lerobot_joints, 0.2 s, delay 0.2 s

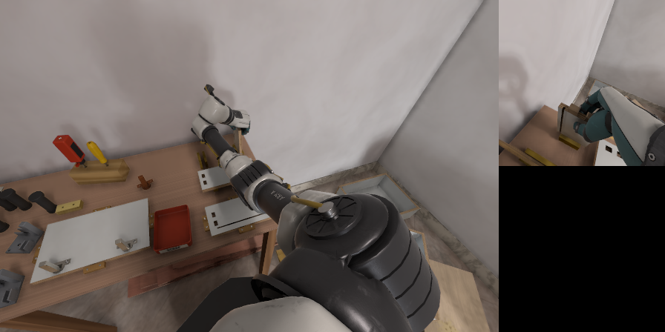R joints 42 22 50 -27 -82 111, 555 -573 167, 34 -20 -92, -43 -90 4, 8, tips 16 34 124, 20 57 125, 4 56 125, -13 54 122, -28 54 110. Torso joints 422. Base. Head -49 48. Camera 47 -65 723, 44 -50 -75, -75 -66 0
{"j1.pos": 42.2, "j2.pos": 22.0, "j3.pos": 49.6, "j4.pos": -27.3, "j5.pos": -81.7, "j6.pos": 110.6, "grip.pos": 8, "thumb_x.pos": 15.5, "thumb_y.pos": 34.1, "thumb_z.pos": 124.0, "index_x.pos": 20.4, "index_y.pos": 57.5, "index_z.pos": 124.8, "middle_x.pos": 3.8, "middle_y.pos": 55.7, "middle_z.pos": 125.2, "ring_x.pos": -12.7, "ring_y.pos": 53.6, "ring_z.pos": 122.0, "little_x.pos": -27.7, "little_y.pos": 54.0, "little_z.pos": 109.5, "t1.pos": 421.9, "forward.pos": 0.0, "left.pos": 0.0, "turn_left.pos": 0.0, "pan.pos": -49.0, "tilt.pos": 47.9}

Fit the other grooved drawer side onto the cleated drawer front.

{"j1.pos": 44.1, "j2.pos": 23.4, "j3.pos": 57.0, "j4.pos": -26.0, "j5.pos": -88.8, "j6.pos": 104.9, "grip.pos": 0, "thumb_x.pos": 15.1, "thumb_y.pos": 46.5, "thumb_z.pos": 120.0, "index_x.pos": 20.2, "index_y.pos": 52.9, "index_z.pos": 123.3, "middle_x.pos": 4.3, "middle_y.pos": 51.1, "middle_z.pos": 123.5, "ring_x.pos": -12.5, "ring_y.pos": 51.4, "ring_z.pos": 121.4, "little_x.pos": -27.8, "little_y.pos": 54.0, "little_z.pos": 109.5, "t1.pos": 421.9, "forward.pos": 0.0, "left.pos": 0.0, "turn_left.pos": 0.0, "pan.pos": -48.9, "tilt.pos": 47.9}
